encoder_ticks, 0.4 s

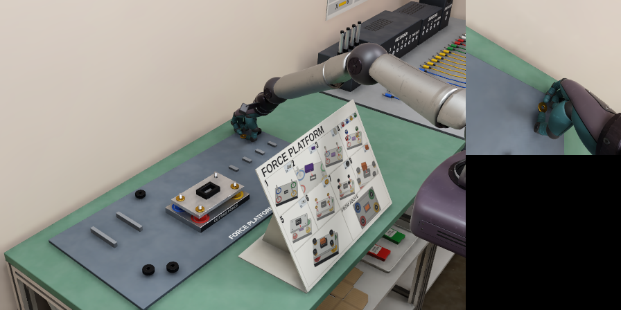R joints 17 86 8 35 -8 20 -2, 809 -167 4, 2 -1 -100, 98 -18 2, 12, tips 17 26 106, 18 63 107, 6 44 74, -10 40 66, -22 40 59. Torso joints 774. Base. Camera -166 1122 951, 53 -66 -53, -78 -62 1
2238,3031,2138,2448,1962,2279,2020,12,17,26,106,18,63,107,6,44,74,-10,40,66,-22,40,59,774,0,0,2048

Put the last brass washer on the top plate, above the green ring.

2238,3034,2139,2444,1962,2280,2019,12,17,25,107,19,59,107,6,44,74,-10,40,66,-22,40,60,774,0,0,2048
